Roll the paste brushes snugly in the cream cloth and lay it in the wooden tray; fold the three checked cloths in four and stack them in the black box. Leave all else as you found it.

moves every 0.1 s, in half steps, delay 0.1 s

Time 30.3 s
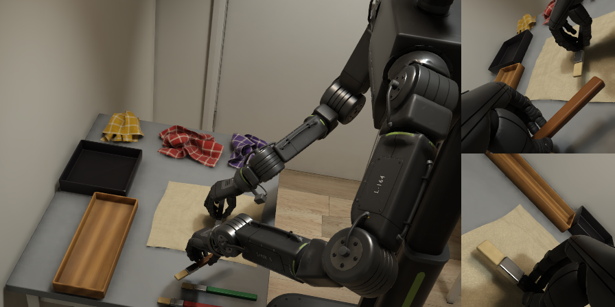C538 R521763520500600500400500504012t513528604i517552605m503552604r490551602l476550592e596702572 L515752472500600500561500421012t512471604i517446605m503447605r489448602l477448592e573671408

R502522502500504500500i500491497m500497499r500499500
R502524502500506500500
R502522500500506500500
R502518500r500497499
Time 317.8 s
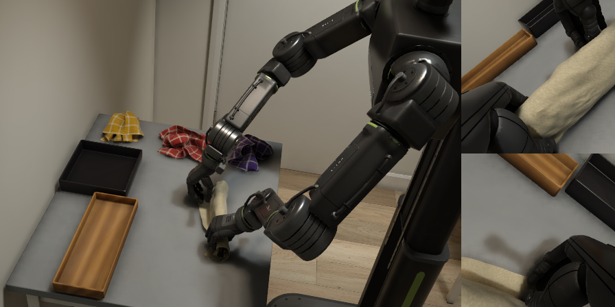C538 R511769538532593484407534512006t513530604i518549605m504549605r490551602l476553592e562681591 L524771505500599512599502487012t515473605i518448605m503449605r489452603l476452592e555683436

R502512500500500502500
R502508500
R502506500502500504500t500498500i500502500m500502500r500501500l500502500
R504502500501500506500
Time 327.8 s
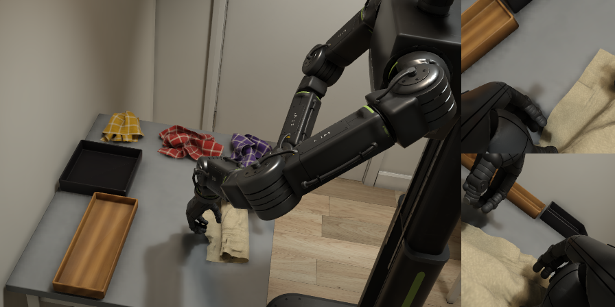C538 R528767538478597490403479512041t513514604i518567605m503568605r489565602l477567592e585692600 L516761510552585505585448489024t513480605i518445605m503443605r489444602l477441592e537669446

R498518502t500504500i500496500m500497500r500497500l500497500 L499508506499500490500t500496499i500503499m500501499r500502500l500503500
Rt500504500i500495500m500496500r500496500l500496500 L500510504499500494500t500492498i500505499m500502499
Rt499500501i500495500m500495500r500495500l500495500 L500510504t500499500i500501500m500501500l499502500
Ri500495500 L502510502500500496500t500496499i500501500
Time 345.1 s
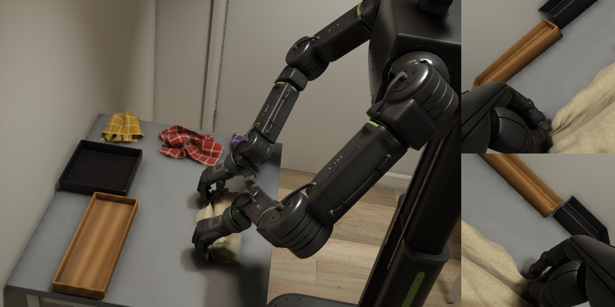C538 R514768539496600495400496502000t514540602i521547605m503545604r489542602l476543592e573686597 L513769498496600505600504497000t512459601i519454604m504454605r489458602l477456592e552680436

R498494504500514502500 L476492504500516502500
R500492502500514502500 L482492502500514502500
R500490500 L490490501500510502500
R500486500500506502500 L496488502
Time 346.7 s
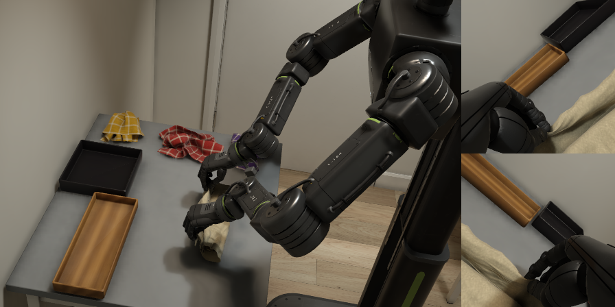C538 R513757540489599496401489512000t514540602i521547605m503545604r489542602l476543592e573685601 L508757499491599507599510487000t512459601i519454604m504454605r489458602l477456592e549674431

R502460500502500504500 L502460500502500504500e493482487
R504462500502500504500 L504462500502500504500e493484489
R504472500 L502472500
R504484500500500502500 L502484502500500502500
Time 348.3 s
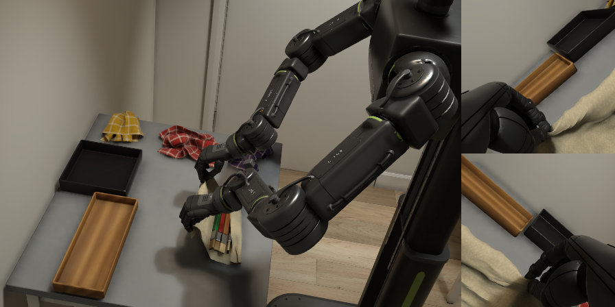C538 R510751540486599497402487512000t514540602i521547605m503545604r489542602l476543592e572684602 L504751499488599507598513487000t512459601i519454604m504454605r489458602l477456592e547672430

R459530506e481500472 L461530506
R465532505498502500500e485502470 L465532505500498500500
R467534505 L467532505500498498500
R469534505498500498500 L469534505500500496500
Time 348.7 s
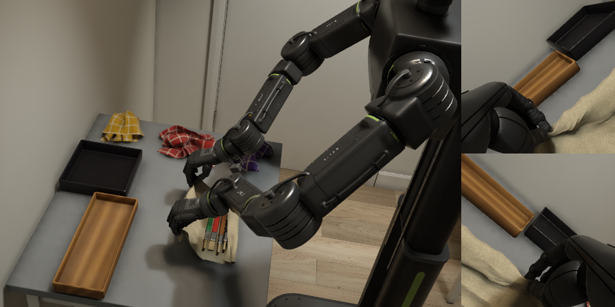C538 R502757541486599497402487512000t514540602i521547605m503545604r489542602l476543592e569683598 L497757500487599507598514487000t512459601i519454604m504454605r489458602l477456592e546674435

R469536505498500496500 L469536505500500496500
R471536505 L472536503500500496500
R473534505500500496500 L474536503498500496500
R478532504500500496500 L478532504498500496500
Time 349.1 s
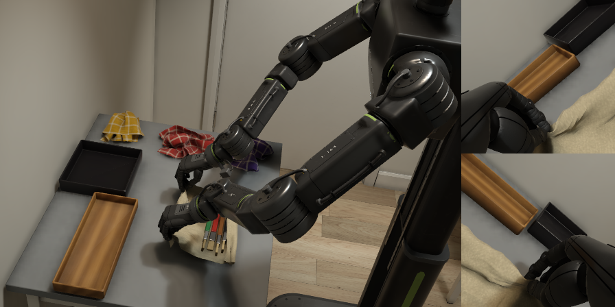C538 R497763542488599496401489513000t514540602i521547605m503545604r489542602l476543592e567684593 L492763501489599507599511487000t512459601i519454604m504454605r489458602l477456592e545676440

R480530504501500494500 L480530504498500496500
R484526502 L484526502498500496500
R488520501498500496500 L488520503500500496500
R492516501498500496500 L492516501500500496500
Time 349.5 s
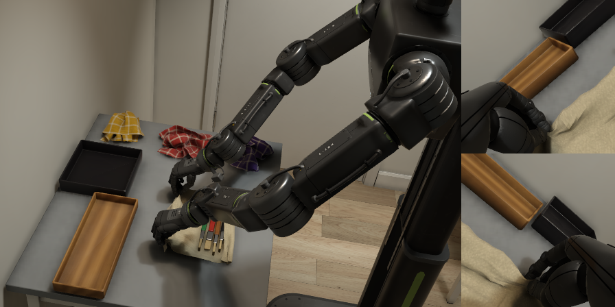C538 R494768542491600496401492513000t514540602i521547605m503545604r489542602l476543592e565685587 L488768501492599506599509487000t512459601i519454604m504454605r489458602l477456592e544678445

R494512501499500494500t502520489 L494510501498500496500
Rt501514493i496488495m500496498r500502500l500502500 L496506502498500496500t503487494i498509496m500505498r500499500l500499500
R498502502t499500500i496495498m500501500r500505500l500505500 L496502500t501501500i499502499m500500499r500495500l499495500
R496500502t499489503i497502500m500505501r500507500l500507500 L496500502t501512503i499496500m500496500r500493500l500494500e491494509
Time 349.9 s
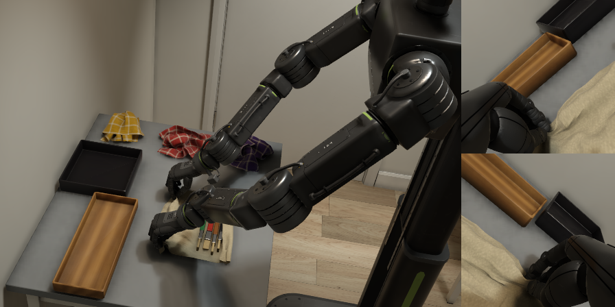C538 R492770543494600495401495513000t514540602i521547605m503545604r489542602l476544591e564685584 L487770501495600506599506487000t512459601i518454605m504454605r489457602l477456592e544678448

Rt499489503m501504501r500506500 Lt501513504i500497501r500494500l500494500
R496498500t500484502i498507500m501507501r500508500l500507500 L496498502t501517503i499492501m500494500r500493500l500494500
R496498502t500494500i499503500m500502500r500503500l501503500 L496498502t500507501i500496501m500497501r500496500
R494498501t500494500i500506500m500506500r500506500l500507500 L494498501t500506500i500494500m500495501r500494500l500494500
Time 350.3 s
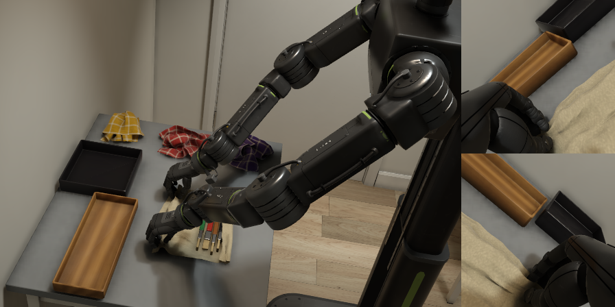C538 R491771543494600495401495513008t513529605i518550605m504550605r489550602l476551591e564685583 L486770501495600506599506487010t513472605i518450605m504449605r489450602l477448592e543678449

R494498501t500499500i500502500m500502500r500502500l500503500 L494498501t500501500i500498500m500498500r500497500l500497500
R494498501t500495500i500506500m500506500r500506500l500506500 L494498501t500504500i500495500m500495500r500494500l500494500
R496498502t500498500i500502500m500502500r500502500l500502500 Lt500501500i500499500m500498500r500498500l500498500
R496498502t500494500i500506500m500506500r500506500l500506500 L496498500t500506500i500495500m500494500r500495500l500494500
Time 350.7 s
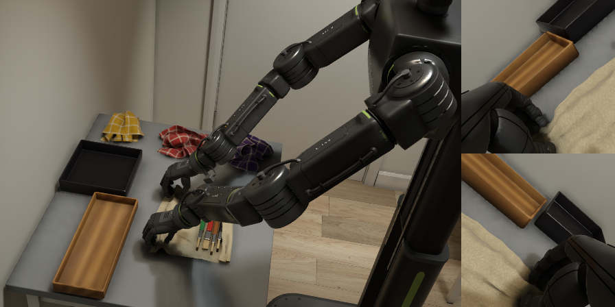C538 R490771543494600495401495513019t513524605i517555605m504555605r489555602l477557592e563684582 L485770502495600506599505487020t513477605i518444605m504444605r489444602l477443592e543677450

Rt500498500i500502500m500502500r500502500l500502500 L496498500t500502500i500499500m500499500r500499500l500499500
R498496502t500494500i500506500m500506500r500506500l500506500 Lt500506500i500494500m500494500r500494500l500494500
Rt500495500
Lt500504500
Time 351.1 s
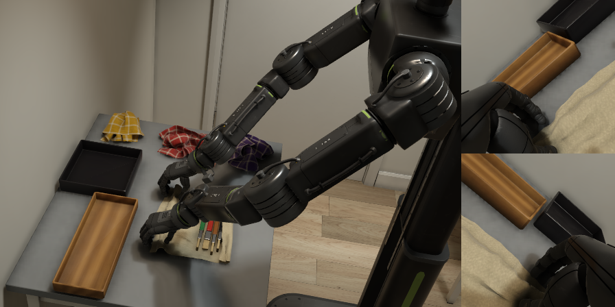C538 R489770543494600495401495513028t512519604i517560605m504560605r489560602l476562592e563684582 L484770502495600506599505487028t512481605i518440606m504440605r489440602l477438592e542677451

hold
L502496500
Rt500499500i500501500m500501500r500501500l500501500 Lt500501500i500499500r500499500l500499500
R504492500500500502500 L502490500
R506484501t500499500i500501500m500501500r500501500l500501500 L504484500502500502500t500502500i500499500m500499500r500499500l500499500
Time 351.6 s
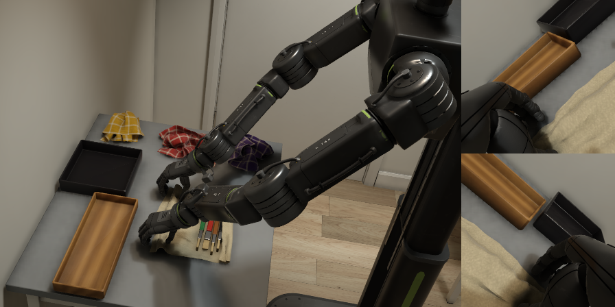C538 R489770543494600495401495513036t512515604i518564605m504564605r489564602l476566592e563684582 L484770502495600506599506487036t512485605i518436606m504436605r489436602l477434592e542677450

R508472501502500504500r500501500 L506472501502500504500i500499500
R508462501502500504500t500498500i500501500m500501500r500502500l501502500e497488532 L510462499i500499500m500498500r500499500l500499500
R510454499501500506500e496486536 L512454499500500504500i500499500
R512452499l500501500 L512452497500500504500
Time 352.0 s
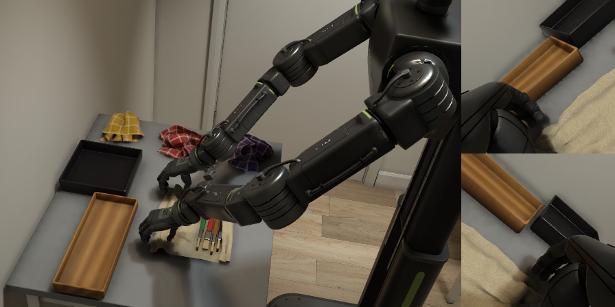C538 R490768543493600496401494513038t512514604i518565605m503565605r489565602l476567592e563684585 L484768502494600506599507487038t512486605i518435606m504435605r489435602l477433592e542676447

R510462499 L510464499
L506478499
L504490500
hold
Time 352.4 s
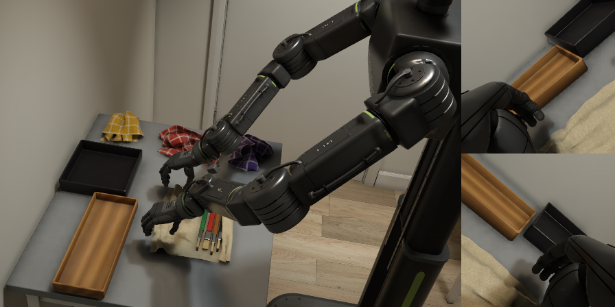C538 R491761543491599496401491513040t512513604i518565605m503565605r489566602l477568592e563682590 L486761502492599506599509487039t512487605i518435606m503434606r489434602l477433592e542673443

hold
L502498500
R506498499t501501500i500499500r500498500l500499500 L506498501t500499500i500501500m500502500r500501500l500501500
R522492496498498498500m500499500 L524492498502498498500
R541486492496498496500t500503500i500498500m500498500r500498500l500498500 L548486499502496496500t500498500i500502500m500502500r500502500l500502500e504494476
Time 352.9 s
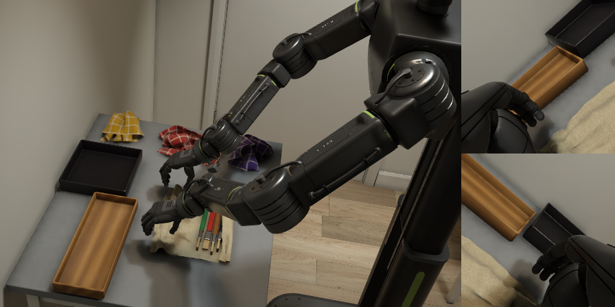C538 R491761543491599496401491513040t512513604i518565605m503565605r489566602l477568592e563682591 L486761501492599506599509487039t512486605i518435606m503434606r489434602l477433592e542673443

R556484487497496494500t500506500i500497500 L564482498503496494500t501495499i500503499
R562484486497496494500t500502500m500498500r500498500l500498500 L573482497501496492500t500498500i500502500m500502500r500502500
R564486486497494494500t500504500i500497500m500498500l500498500 L573486497503496492500t500495499i500503499r500502500l500502500
R562488486495494491500t501510498i500494499m500496499r500497500l500497500 L573488497503496492500t500499500i500501500m500502500r500502500
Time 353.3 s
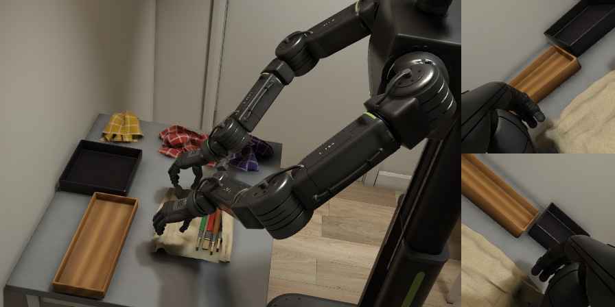C538 R498759541493600494401494511033t513517605i518562605m504563605r489564602l476566592e565682595 L494758501494600507599506489033t513483604i518438605m504437605r489436602l477435592e543672438

R561490488495494491500t500502500i500499500m500499500e514498525 L569492497503496492500t500496500i500502500r500502500l500502500
R560494486495496491500t500506499i500496500m500498500r500498500e512498521 L569494497501496490500t501491499i500504500m500503499r500502500l500502500
R559496488497496492500t499496501i500502501 L565496496501496490500t500499500i500500501m500501500
R558500488497496490500i500501500r500499500l500499500 L565500496501496490500t500496499i500502500m500503500r500501500e510500485
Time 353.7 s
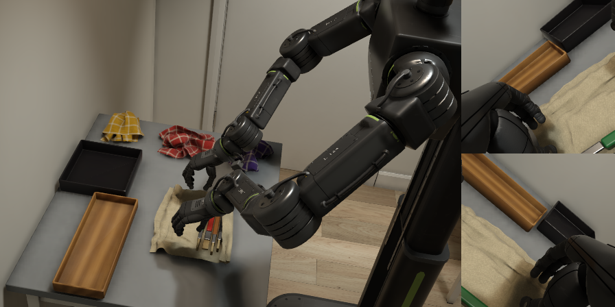C538 R506757539497600492400498509025t513522604i518559605m504561605r489561602l476563592e568682600 L504757501498600508600503491028t513480604i518440605m504438605r489439602l477437592e546673433

R556502487497496490500 L562502498503496490500t499505501i500499500m500501500
R553504489497498490500t500499500i500499500m500499500r500499500l500498500 L560504498503498490500t500503501i500501500r500501500l500501500
R553506489497498490500i500499500 L559506498503498488500
R553508489497498490500t500501500m500501500r500499500 L559508498501498488500t501500500i500499500r500501500l499502500
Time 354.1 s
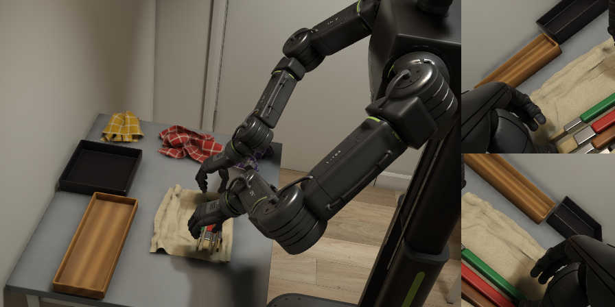C538 R516757537503599490400504507027t512519605i518559605m504559605r489560602l476562592e570683602 L515757500504599510600497494025t513479604i518441605m504441605r489440602l477438592e548673431

R551510489497498490500m500499500 L557512498501498488500t500499500i500501500m500501500r500501500
R549512489497498490500m500501500r500499500l501499500 L555514495501498490500r500501500
R549516489497498490500t501505499i500497499m500499500 L553516497501498490500t500495499i500503500r500501500l500501500e511508495
R545518490497498492500t500501500i500499500m500499500 L549518497501496490500t499500500i500501500e510508497
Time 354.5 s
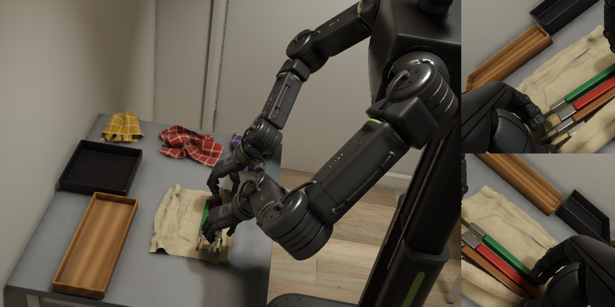C538 R524759535509599489401509506026t512520605i518558605m504559605r489559602l477561592e573684603 L524759500510599511599491495025t513479605i518442605m504442605r489441602l476440592e550675429

R533514493497498494500 L536514498t500501500e506504501
Le504502500
Lt500501500
L504500500
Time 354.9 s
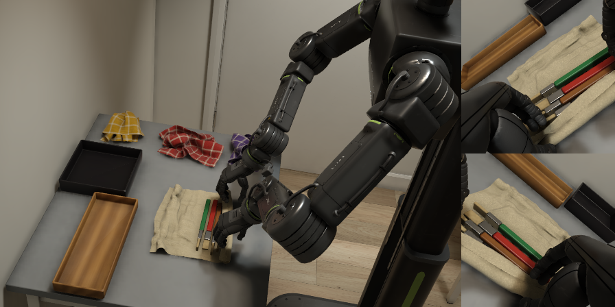C538 R530761534512598487401513505023t513522604i518557605m504558605r489558602l477560592e575685603 L530761500513598511599487496023t513478604i518443605m504442605r490442602l477440592e552676429

hold
R502498500
R502498502r500499500l500499500 L502500502r500501500l500501500
R501504510500502498500i500499500m500499500 L501504510500502498500m500501500
R498510522501502494500t500501500m500498500r500498500l500499500 L500510518501504494500t500499500i500501500m500502500r500501500l500501500
R495514530499504492500t500505499i500498500m500499500r500499500e493490511 L499512526501504492500t500495499i500503499m500501500
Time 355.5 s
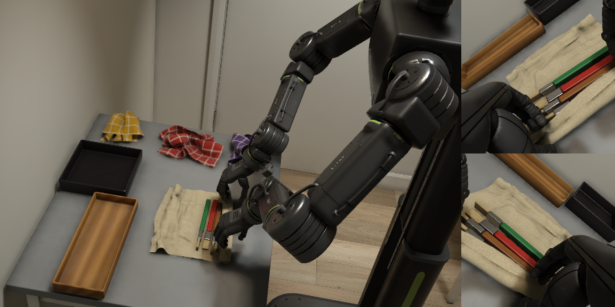C538 R530761534513598487401514504024t513521605i518558605m504558605r489558602l477559592e575685603 L530762500514598511599486496024t513479604i518443605m504442605r490442602l477441592e552676429

R495516534499504492500t500502500m500499500r500499500l500499500 L499514528501504492500t500498500i500502500m500501500r500501500l500501500
R494516536499504492500t500504499i500498499 L499516530499504492500t500496499i500502500
R494516536501504492500t500499500i500499500m500499500 L499516528499504492500t500501500i500500501m500501500
R495516526i500501500 L500516520
